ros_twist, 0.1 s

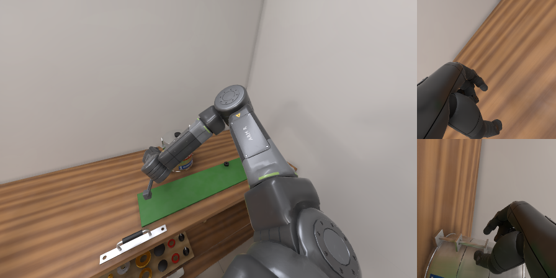R 557 -313 105, 30 -73 -61, 94 33 6, 18, tips 15 25 124, 15 71 126, 6 43 75, -10 40 66, -21 39 59. L 671 227 98, 0 0 -100, -76 65 0, 35, tips 15 -12 124, 15 -81 125, 6 -43 74, -10 -40 66, -21 -39 60. Base. Head -49 31. Camera 86 -68 553, 52 -65 -54, -76 -65 5

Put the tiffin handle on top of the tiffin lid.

right_twist: {linear: {x: -0.004, y: 0.007, z: 0.004}, angular: {x: 0.07, y: 0.01, z: 0.01}}
right_gripper: {position: 0.017}
right_thumb: {thumb_x: 0.000, thumb_y: 0.000, thumb_z: 0.000}
right_index: {index_x: 0.000, index_y: 0.000, index_z: 0.000}
right_middle: {middle_x: 0.000, middle_y: 0.000, middle_z: 0.000}
right_ring: {ring_x: 0.000, ring_y: 0.000, ring_z: 0.000}
right_little: {little_x: 0.000, little_y: 0.000, little_z: 0.000}
left_twist: {linear: {x: -0.003, y: -0.004, z: 0.003}, angular: {x: 0.00, y: 0.00, z: 0.00}}
left_gripper: {position: 0.036}
left_thumb: {thumb_x: 0.000, thumb_y: 0.000, thumb_z: 0.000}
left_index: {index_x: 0.000, index_y: 0.000, index_z: 0.000}
left_middle: {middle_x: 0.000, middle_y: 0.000, middle_z: 0.000}
left_ring: {ring_x: 0.000, ring_y: 0.000, ring_z: 0.000}
left_little: {little_x: 0.000, little_y: 0.000, little_z: 0.000}
cmd_vel: {linear: {x: 0.000, y: 0.000}, angular: {z: 0.00}}
head: {pan: 0.00, tilt: 0.00}
